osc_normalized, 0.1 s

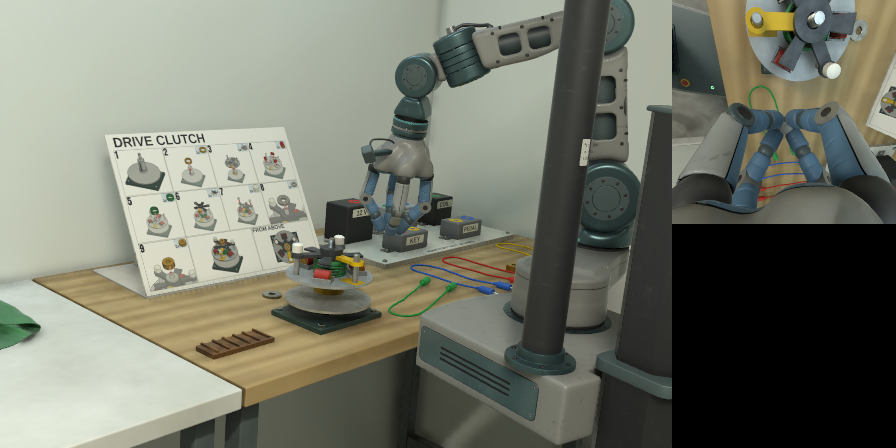R 390 67 977, 14 2 -99, 85 -52 11, 11, tips 0 -14 157, 16 0 156, 0 16 157, -15 0 157. Base. Camera -764 976 1315, 80 -55 -23, -55 -83 7

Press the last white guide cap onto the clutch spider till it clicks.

[-0.069, 0.139, 0.015, -0.014, 0.054, -0.008, 1.00, 0.000, 0.000, 0.000, 0.000, 0.000, 0.000, 0.000, 0.000, 0.000, 0.000, 0.000, 0.000, 0.000, 0.000, 0.000]
